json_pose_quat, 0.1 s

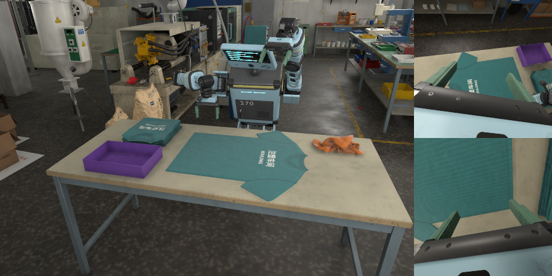R 531 -228 165, 0 0 -100, 0 -100 0, 110. L 691 138 518, 66 -27 -71, -39 -92 0, 110. Base. Camera 2098 213 788, -87 -25 -43, -26 96 -3
{"right": {"position": [0.531, -0.228, 0.165], "rotation": [0.000, -1.000, 0.000, 0.000], "gripper": 0.110}, "left": {"position": [0.691, 0.138, 0.518], "rotation": [0.074, 0.905, -0.182, 0.377], "gripper": 0.110}, "base": [0.000, 0.000, 0.000]}

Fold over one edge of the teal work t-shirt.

{"right": {"position": [0.530, -0.228, 0.165]}, "left": {"position": [0.691, 0.138, 0.519]}, "base": [0.000, -0.005, 0.000]}
